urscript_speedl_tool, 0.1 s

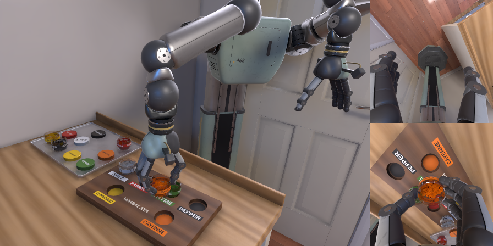R -44 394 533, 0 100 0, -93 0 -38, 47, tips 0 -33 145, 23 23 146, 0 32 147, -23 21 147. L 423 227 717, 0 100 0, -97 0 -23, 126, tips 0 76 145, 23 -74 147, 0 -74 147, -23 -74 147. Base. Camera 502, 2 39 92, 100 -5 0

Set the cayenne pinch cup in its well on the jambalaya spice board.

speedl(in_tool([0.078, 0.003, 0.022, 0.00, 0.00, 0.00]), a=5) # right
rq_move(188) # right
set_thumb([0.000, 0.000, 0.000]) # right
set_index([0.000, 0.000, 0.000]) # right
set_middle([0.000, 0.000, 0.000]) # right
set_ring([0.000, 0.000, 0.000]) # right
speedl(in_tool([0.000, 0.000, 0.000, 0.00, 0.00, 0.00]), a=5) # left
rq_move(0) # left
set_thumb([0.000, 0.000, 0.000]) # left
set_index([0.000, 0.000, 0.000]) # left
set_middle([0.000, 0.000, 0.000]) # left
set_ring([0.000, 0.000, 0.000]) # left
set_base([0.000, 0.000, 0.00])
